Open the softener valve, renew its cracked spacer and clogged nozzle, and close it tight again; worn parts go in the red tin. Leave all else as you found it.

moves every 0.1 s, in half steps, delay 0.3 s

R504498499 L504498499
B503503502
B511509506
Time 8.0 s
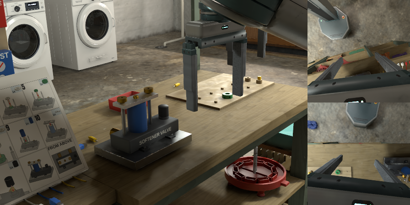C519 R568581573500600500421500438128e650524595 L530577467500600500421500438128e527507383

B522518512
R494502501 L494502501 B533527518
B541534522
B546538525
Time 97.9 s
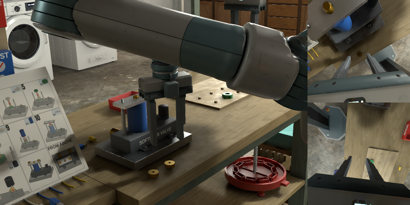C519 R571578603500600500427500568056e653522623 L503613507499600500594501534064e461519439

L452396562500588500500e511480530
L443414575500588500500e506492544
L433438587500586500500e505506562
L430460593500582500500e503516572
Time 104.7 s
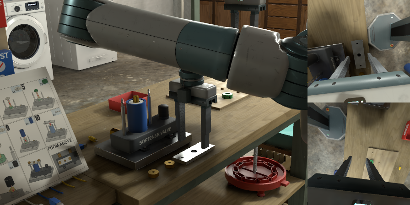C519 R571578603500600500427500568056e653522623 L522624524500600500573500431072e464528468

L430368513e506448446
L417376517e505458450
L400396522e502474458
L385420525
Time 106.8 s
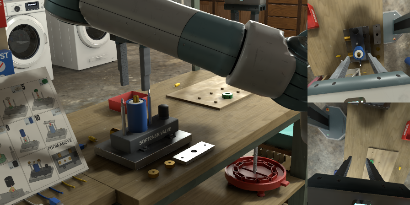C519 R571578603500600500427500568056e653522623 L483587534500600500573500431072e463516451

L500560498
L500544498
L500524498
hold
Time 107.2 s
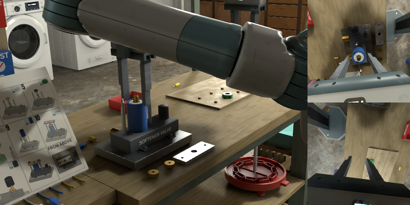C519 R571578603500600500427500568056e653522623 L483598534500600500573500431072e462520452

hold
L500498498500500500460
L500498498500500500460
L500498498500500500460
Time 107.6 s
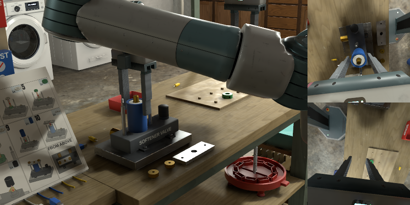C519 R571578603500600500427500568056e653522623 L483604534500600500573500431072e461524452

L500498498500500500490
L502498498500500500490
L502498498500500500490
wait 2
L501498496
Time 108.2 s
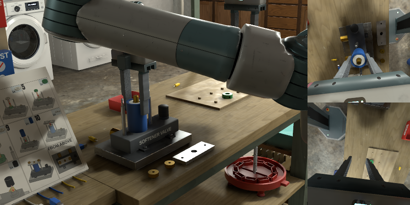C519 R571578603500600500427500568056e653522623 L483604534500600500573500431055e461524452

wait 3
L500476498
L500454498
L500424500
L502408498e515452497
L502396498
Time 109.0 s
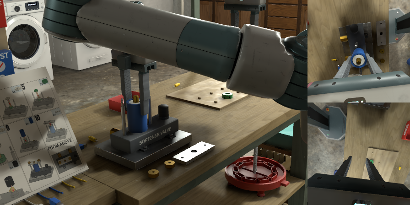C519 R571578603500600500427500568056e653522623 L483604534500600500573500431055e461524452

L502390498
L500390498
L505392497
L528406503
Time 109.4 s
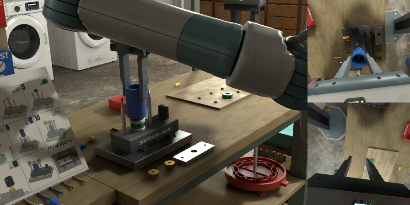C519 R571578603500600500427500568056e653522623 L483592534500600500573500431055e463517451

L559422513
L597452524e532456547
L624480532e535460564
L640510535e537470574
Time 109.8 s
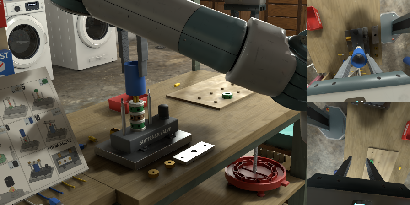C519 R571578603500600500427500568056e653522623 L484575534500600500573500431055e466510451

L642532537
L634558534
L623580529
L611600525
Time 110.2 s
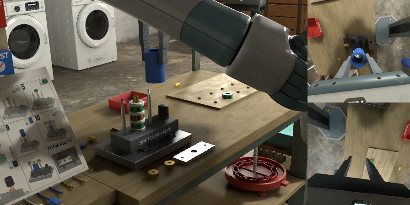C519 R571578603500600500427500568056e653522623 L500570539500600500573500431055e471503459

L603610524
L601614523e525540592
L599614523
L599616523
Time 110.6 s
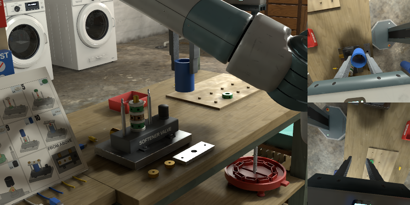C519 R571578603500600500427500568056e653522623 L520581544499600499573500431055e476504472

L596616520
L576614516
L553608510
L530586504e514550543
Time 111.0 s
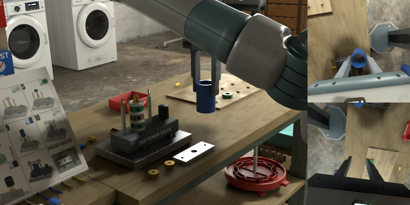C519 R571578603500600500427500568056e653522623 L535599548500600499573500431055e481510487

L514560499
L505532497
L503516496502500500518
hold
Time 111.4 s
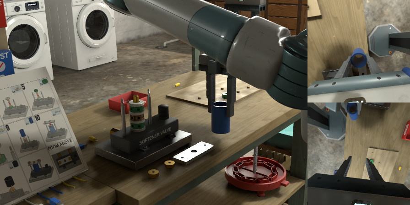C519 R571578603500600500427500568056e653522623 L545617551500600499573500431055e485519498

hold
hold
hold
hold
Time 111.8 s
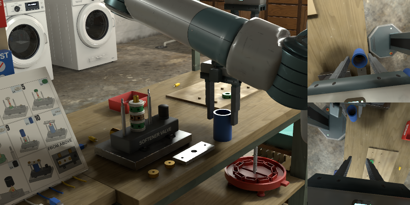C519 R571578603500600500427500568056e653522623 L546621550500600500573500431073e486521500

hold
hold
L498498498
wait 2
L501478496
L501454496
L495418495
L485392493
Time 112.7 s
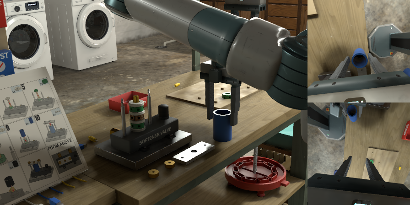C519 R571578603500600500427500568056e653522623 L546621550500600500573500431073e486521500

L456386486
L425392478500500500487
L400406469e455464406
L384414466e452472399
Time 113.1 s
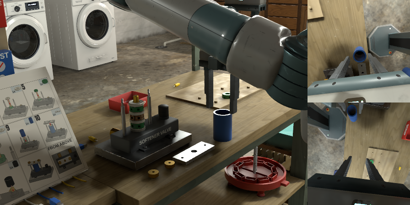C519 R571578603500600500427500568056e653522623 L545609550500600500573501431073e485516497

L381422463e454480400
L377426462e457486402
L373434462
L369444461
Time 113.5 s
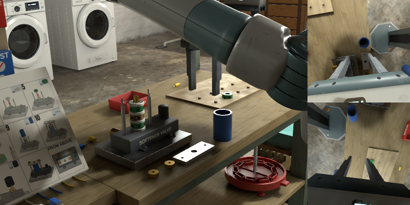C519 R571578603500600500427500568056e653522623 L530595546500600501573500431073e479509483

L363458460
L360470457
L360480457e470520423
L367490461
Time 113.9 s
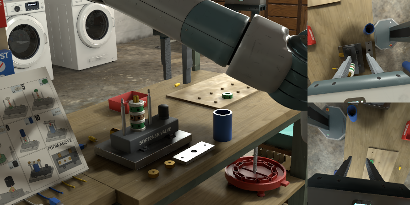C519 R571578603500600500427500568056e653522623 L510585541500600501573500431060e472507467

L400508469
L439526480
L472528489
hold
